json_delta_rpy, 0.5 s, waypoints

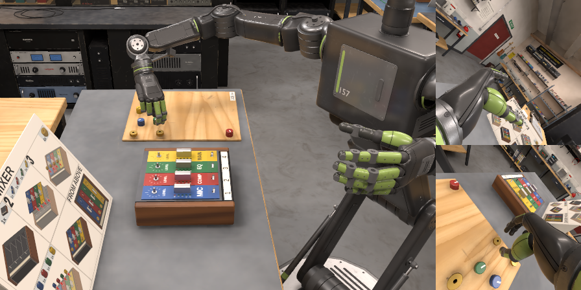R 407 -502 76, -1 2 -100, 17 98 1, 37, tips 15 21 124, 24 72 125, 6 73 125, -10 40 66, -21 39 60. L 471 253 419, 63 -77 9, -76 -64 -13, 96, tips 15 12 123, 21 -106 124, 4 -106 125, -13 -107 122, -28 -104 102. Base. Camera 951 600 782, -48 -68 -55, -82 57 2

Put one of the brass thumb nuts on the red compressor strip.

{"right": {"position": {"x": -2.4, "y": 3.2, "z": -23.4}, "rotation": {"roll": -0.5, "pitch": 0.1, "yaw": -0.1}, "thumb": {"thumb_x": 0.1, "thumb_y": 0.3, "thumb_z": 0.0}, "index": {"index_x": 0.0, "index_y": -0.4, "index_z": 0.0}, "middle": {"middle_x": 0.0, "middle_y": 0.1, "middle_z": 0.0}, "ring": {"ring_x": 0.0, "ring_y": 0.1, "ring_z": -0.7}, "little": {"little_x": 0.7, "little_y": 0.1, "little_z": -0.7}}, "left": {"position": {"x": -1.9, "y": 0.7, "z": 0.6}, "rotation": {"roll": -0.1, "pitch": -0.1, "yaw": 0.0}}, "base": {"forward": 0.0, "left": 0.1, "turn_left": 0.0}}
